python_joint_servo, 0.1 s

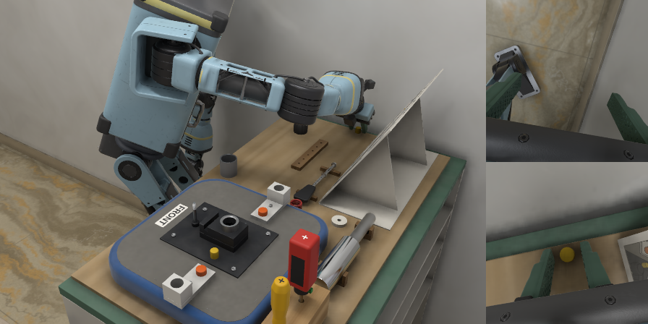R joints 103 19 -101 83 -102 44 8, 578 21 872, 27 46 -84, 86 -50 1, 34. L joints 21 10 -119 23 -3 -17 92, -24 279 340, -4 9 -100, 50 87 6, 110. Torso joints 447. Base. Camera 313 -1421 1648, -6 84 -54, 100 7 0
right.servo_j([1.796, 0.330, -1.755, 1.442, -1.773, 0.761, 0.140])
right.gripper.move(0.034)
left.servo_j([0.368, 0.182, -2.069, 0.399, -0.059, -0.304, 1.602])
left.gripper.move(0.110)
torso.move(0.447)
base.move(0.000, 0.000, 0.000)

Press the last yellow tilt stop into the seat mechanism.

right.servo_j([1.791, 0.330, -1.756, 1.439, -1.777, 0.756, 0.140])
